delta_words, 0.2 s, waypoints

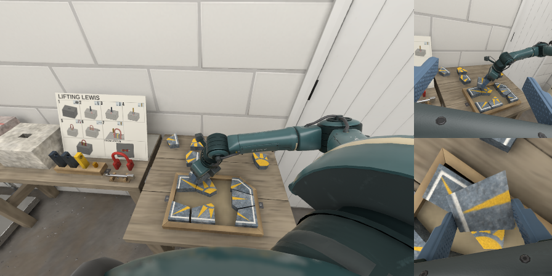R -19 524 382, -23 94 25, 73 0 68, 70. L -391 152 43, 59 9 80, 80 -4 -59, 110. Base. Head -32 42. Camera 1376, 0 67 74, 100 0 0

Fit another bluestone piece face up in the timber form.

R left 54 down 7 near 67 cw 45 close 10 L right 0 B500500500 E501500
